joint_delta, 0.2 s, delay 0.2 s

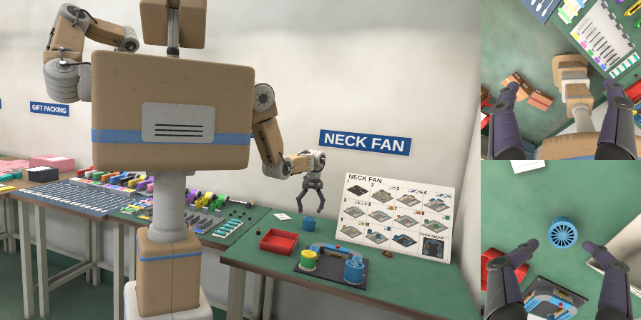R joints 11 22 62 74 5 -99 32, 196 -659 95, 0 1 -100, -19 -98 -1, 67, tips 0 -42 146, 0 42 147. L joints 132 6 -112 85 -77 42 -104, 392 117 458, 0 0 -100, 0 -100 0, 126, tips 0 75 146, 0 -74 147. Torso joints 661. Base. Camera -977 166 558, 91 -37 -18, -36 -93 7

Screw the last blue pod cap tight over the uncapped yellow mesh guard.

R507505523443427554388501t500500500i500500500 B500500500
